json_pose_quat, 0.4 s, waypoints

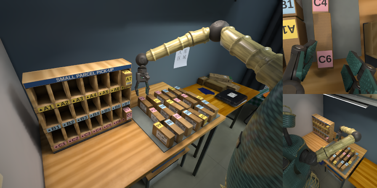R 778 -260 149, -15 11 -98, 64 77 -1, 60. Base. Camera 273 433 649, 51 -69 -51, -79 -61 4
{"arm": {"position": [0.778, -0.260, 0.149], "rotation": [0.089, -0.341, -0.935, -0.028], "gripper": 0.060}, "base": [0.000, 0.000, 0.000]}

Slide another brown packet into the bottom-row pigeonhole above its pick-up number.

{"arm": {"position": [0.810, -0.282, 0.144], "rotation": [0.127, -0.174, -0.976, -0.020]}}
